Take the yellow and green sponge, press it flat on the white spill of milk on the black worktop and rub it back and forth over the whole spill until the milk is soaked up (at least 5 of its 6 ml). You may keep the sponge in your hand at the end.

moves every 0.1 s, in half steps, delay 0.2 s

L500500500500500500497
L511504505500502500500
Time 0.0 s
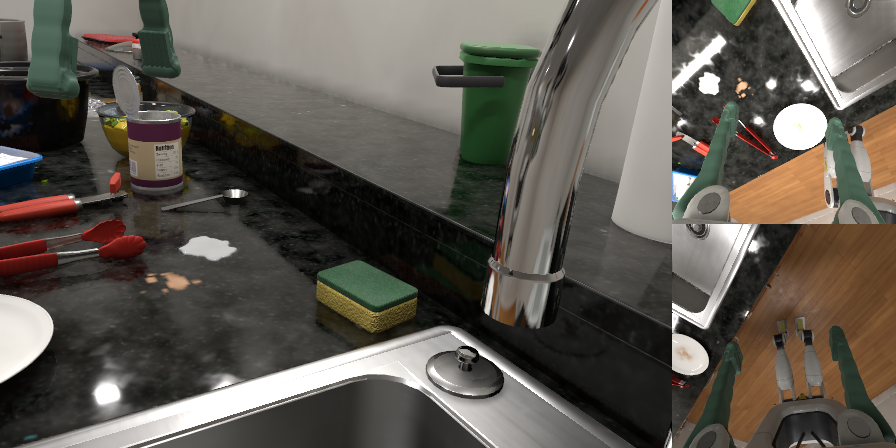C520 R419509251500600500474500403124e385421186 L456517369500600500474500403124e392424402

L528512512500508500492
L550522521500514500500
L569530527500518500493
L581536533500522500500
L588540538502526499494
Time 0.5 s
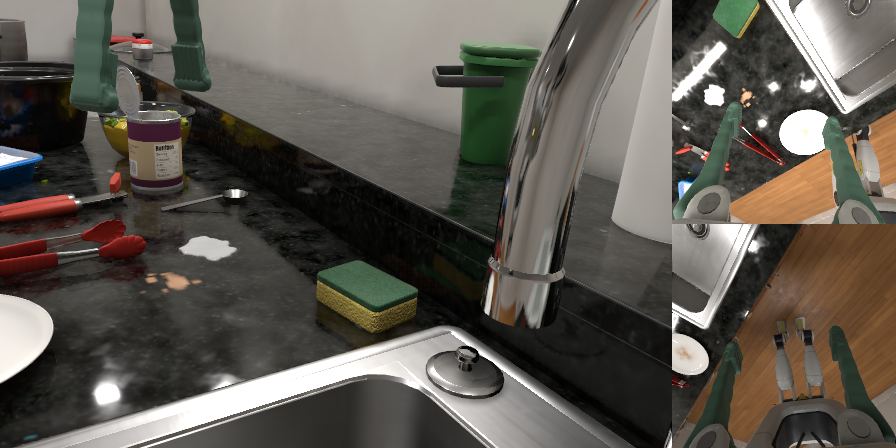C520 R419509251500600500474500403124e385421186 L464520372500600500467500406114e396425400

L592540540500526497500
L594540538500526497493
L591544538500526497500
L590548536500526497495
L584556535500526497500
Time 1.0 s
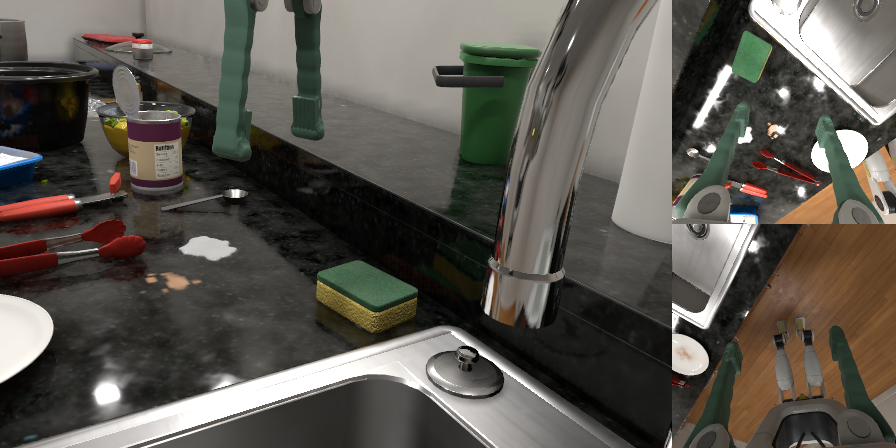C520 R419509251500600500474500403124e385421186 L488531382499600500446499416097e414430389

L578566533500526497500
L560572526500524497500
L542572517500520497500
L524558510500516497500
L511542505500510497500
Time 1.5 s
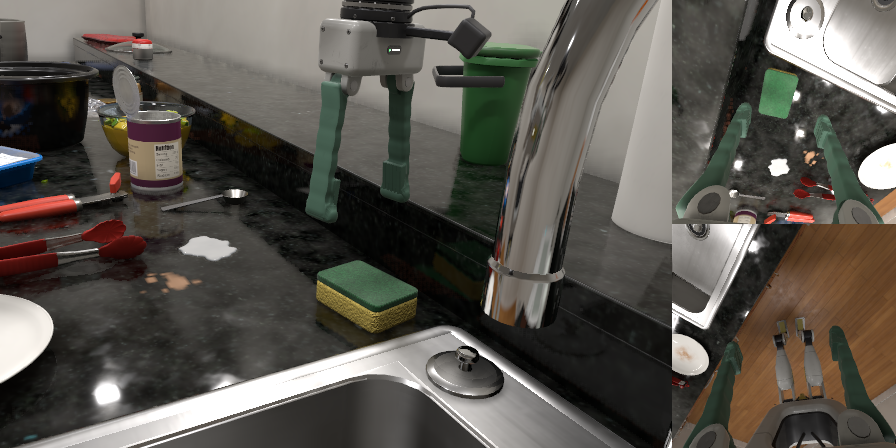C520 R420509251500600500474500403124e385421186 L508548391499600500428499431092e433447376

L503524500500506497500
hold
hold
hold
L500504500500500500497
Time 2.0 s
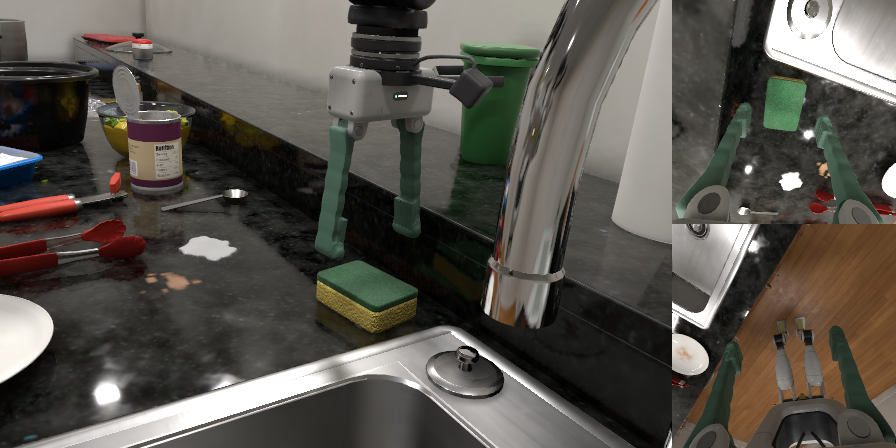C520 R419509251500600500474500403124e385421186 L510556391500600500423500437092e436454376

L501522502
L501542502500498500492
L500554503
L500558503
L498546501
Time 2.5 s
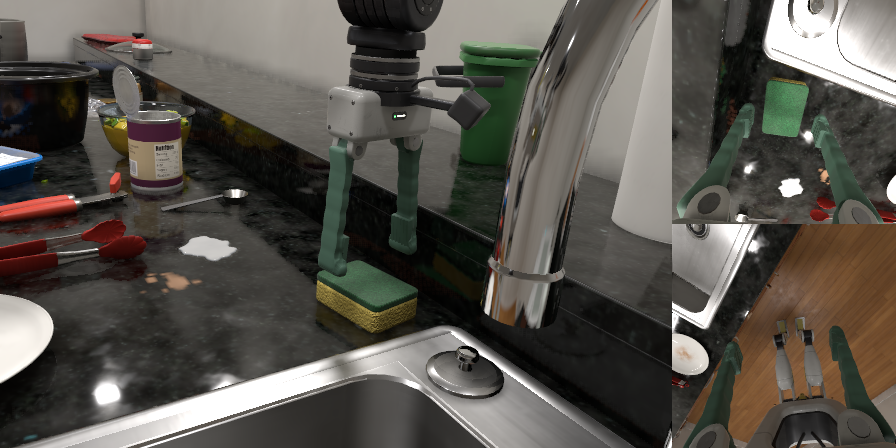C520 R419509251500600500474500403124e385421186 L510562392500600500423500436084e437457376

L500530500
L500514500
L500504500
hold
L500500500500500500460
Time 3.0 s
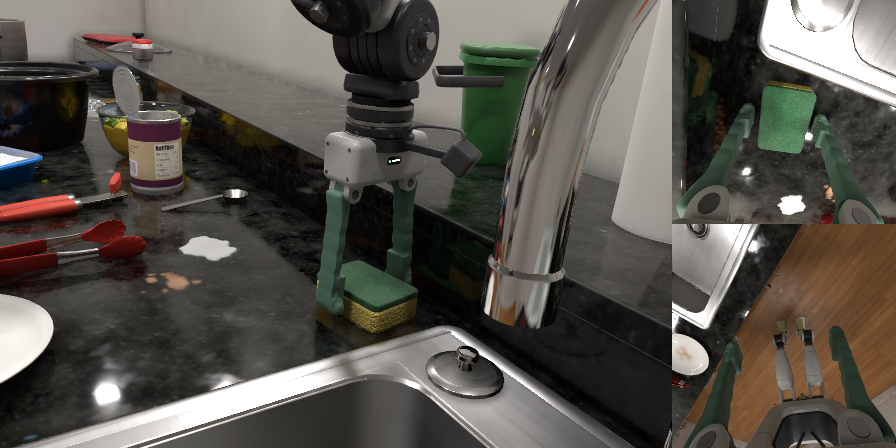C520 R419509251500600500474500403124e385421186 L510571392500600500423500436084e438463378

L500500500500500500460
L500500500500500500460
L500500500500500500461
hold
hold
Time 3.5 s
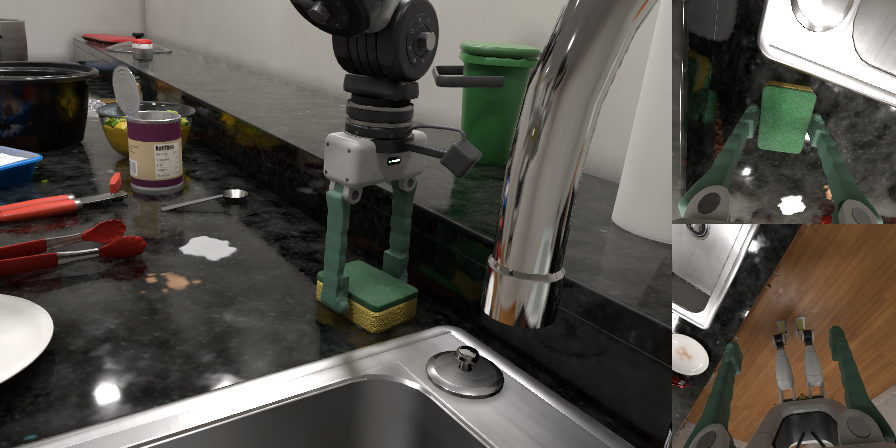C520 R419509251500600500474500403124e385421186 L510571392500600500423500436064e438463378

hold
hold
hold
L500502500500500500497
hold
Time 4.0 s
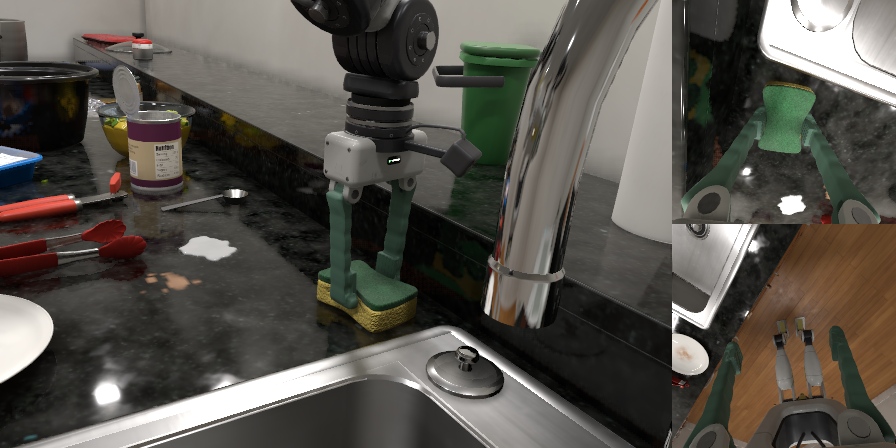C520 R419509251500600500474500403124e385421186 L510571392500600500423500436045e438463378

hold
L500500500
L500498500
L500482500
L497464502
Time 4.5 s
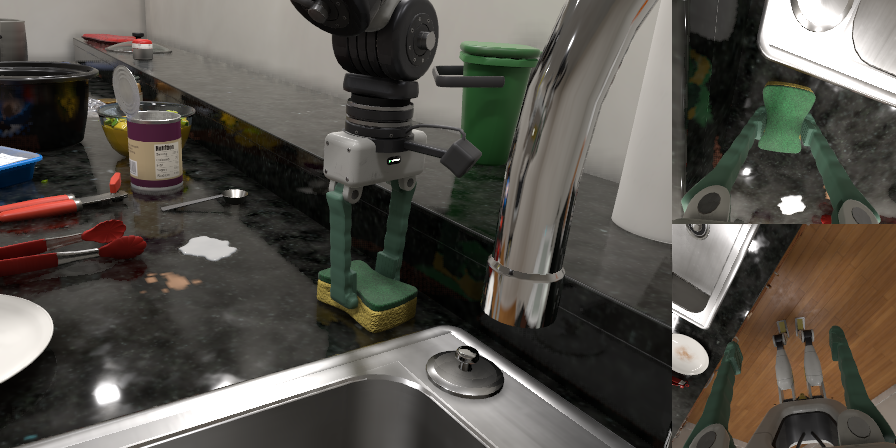C520 R419509251500600500474500403124e385421186 L510571392500600500423500436044e438463378

L484448512
L466446524500498500500
L443460544498496501500
L423480558498496501500
L413494565501496502500
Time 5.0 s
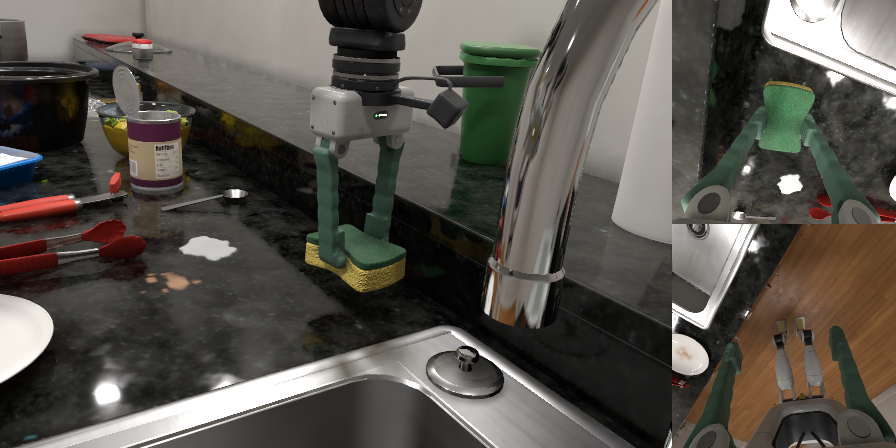C520 R419509251500600500474500403124e385421186 L505560396501600500424501435044e434455381

L413500565501496502500
L414500562500496500500
L414500562500494503500e430484560
L414502562500494503500
L418506561
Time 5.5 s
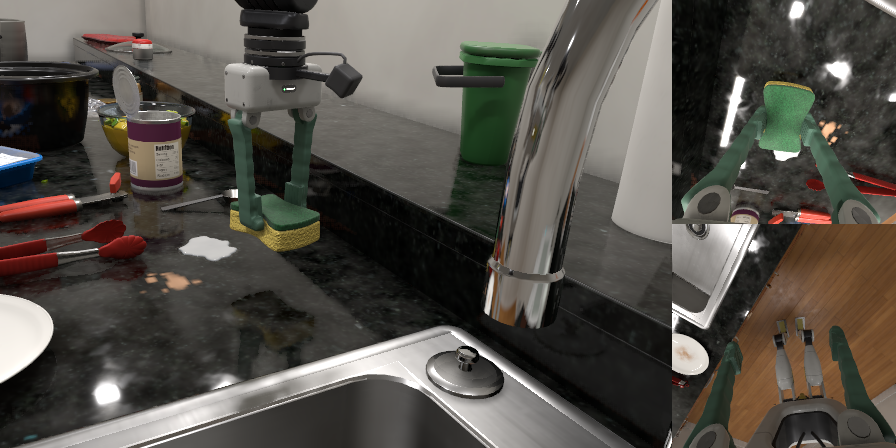C520 R419509251500600500474500403124e385421186 L482559413501600500427501432044e415447402

L428524551501498502500
L443544541501496502500
L466554524
L488552511
L497538502
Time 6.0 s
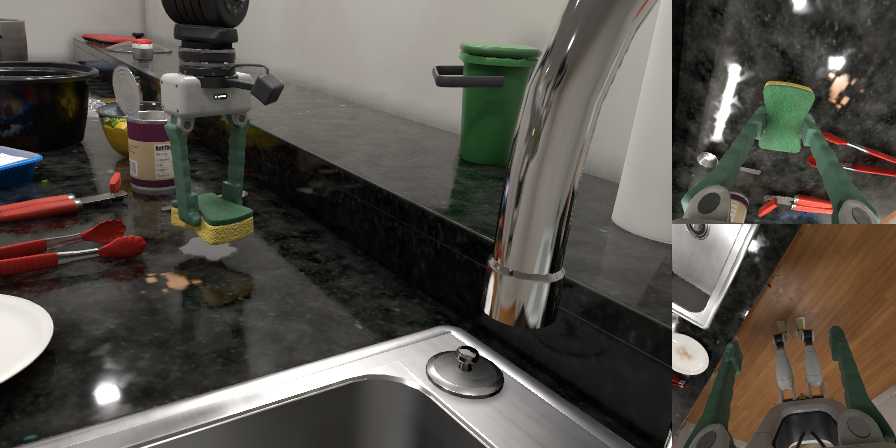C520 R419509251500600500474500403124e385421186 L463565426500600500429500429044e398448416

L500524500
L500512500
hold
hold
hold
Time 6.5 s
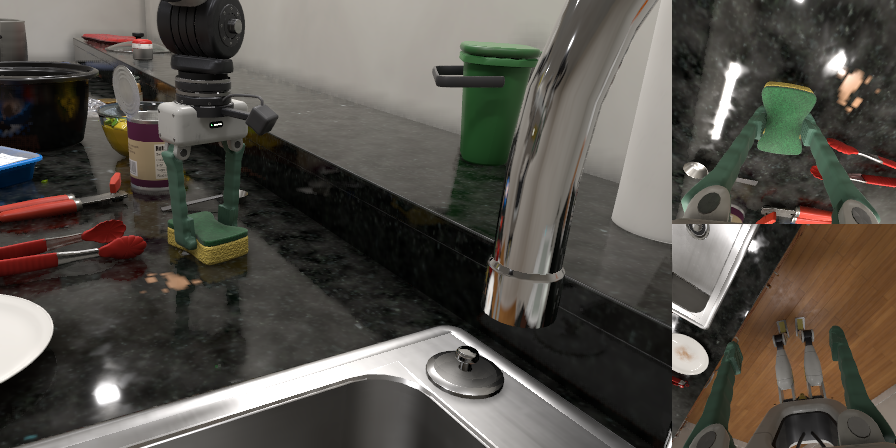C520 R419509251500600500474500403124e385421186 L462572427500600500429500429044e399453417

L515504494
L532504487
L542504482
L538504485
L517504500
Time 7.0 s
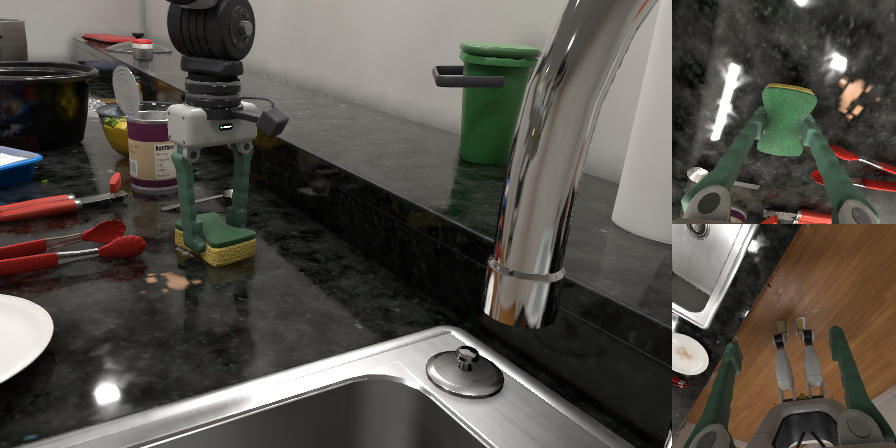C520 R419509251500600500474500403124e385421186 L466573426500600500429500429044e402454416

L490502520
L465502540
L450504551
L454504545
L468504531e478500514
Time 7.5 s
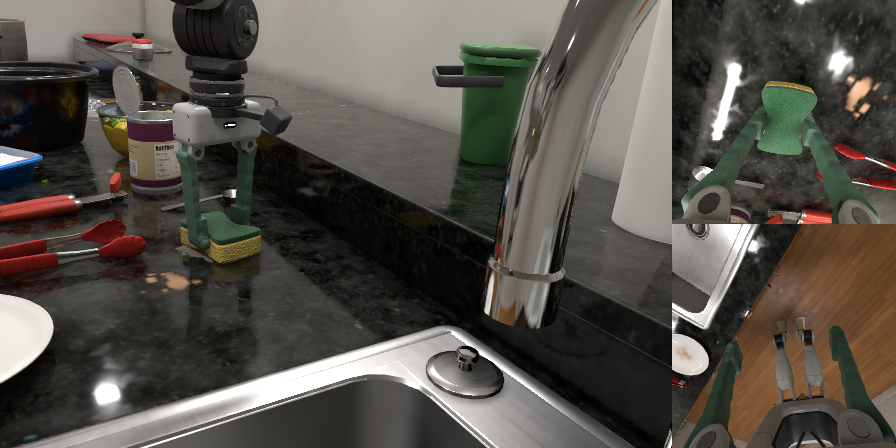C520 R419509251500600500474500403124e385421186 L464572430500600500429500429044e402454416

L492504506e497496500
L516504484e519498489
L536504464e536500479
L551504451e543500471
L547504452e541498471
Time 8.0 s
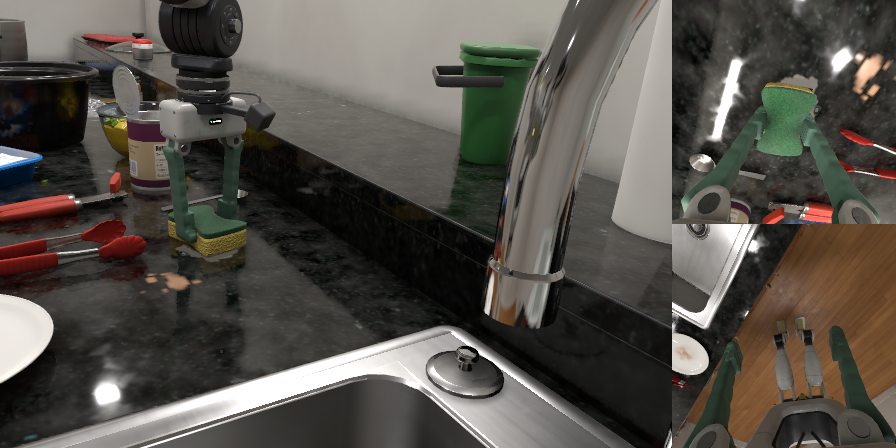C520 R419509251500600500474500403124e385421186 L461572432500600500429500429044e398454418

L533502464e526500481
L506502488e500500500
L477504512
L454502533
L441504542
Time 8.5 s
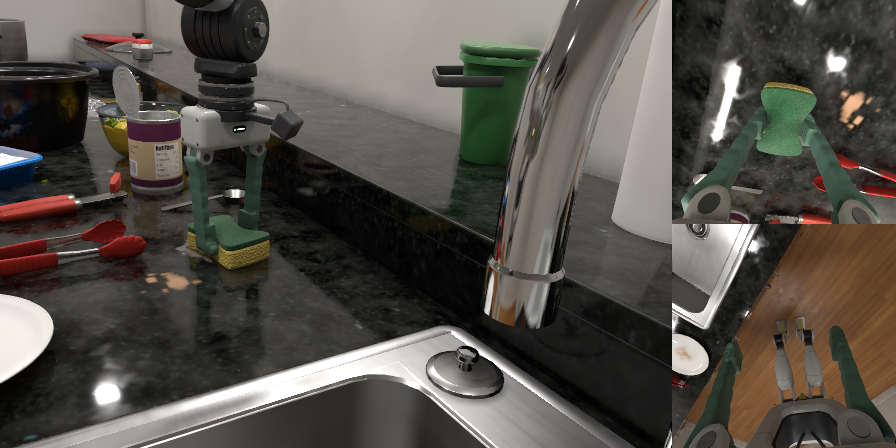C520 R420509251500600500474500403124e385421186 L468572425500600500429500429044e406454413

L447504536
L459504522
L484504499
L507504475
L527504456
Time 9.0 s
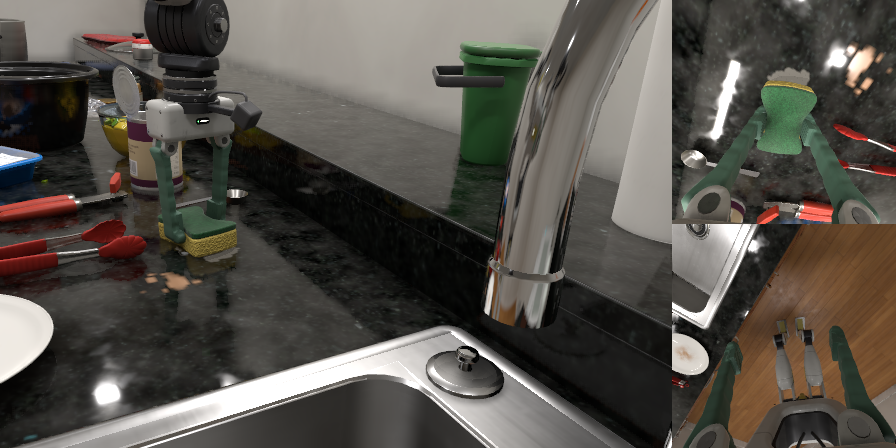C520 R419509251500600500474500403124e385421186 L457572432501600500429500429044e394454420

L541504441
L539504445
L525502460
L503502488
L482502513
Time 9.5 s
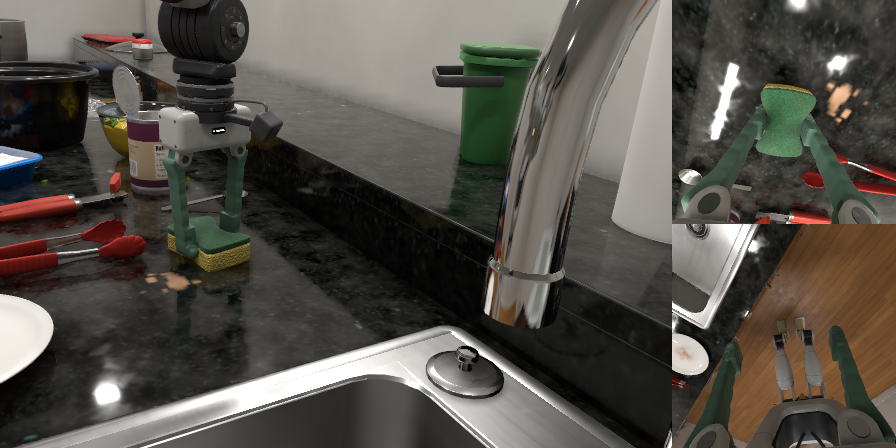C520 R419509251500600500474500403124e385421187 L464573421500600501429500429044e401453416

L462502537
L450504551
L454506545
L466504532
L490504507
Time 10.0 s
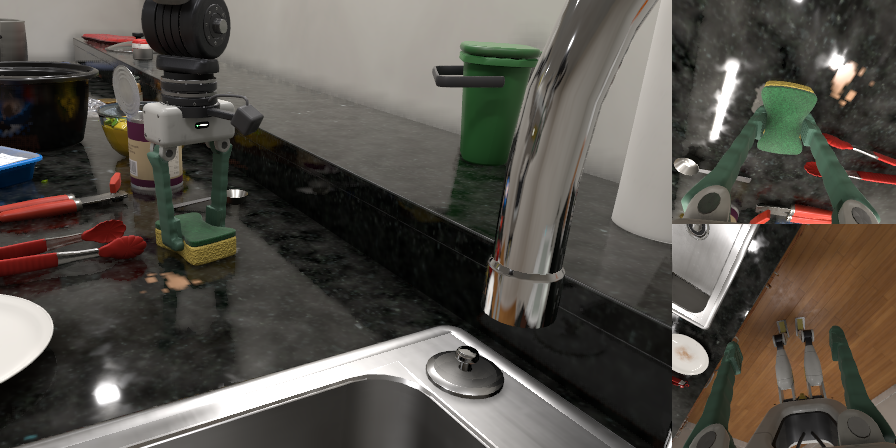C520 R419509251500600500474500403124e385421186 L457572427500600500429500429044e395454420

L517504483
L538504463e539498479
L551504451e549498472
L546504455e543498474
L533504464
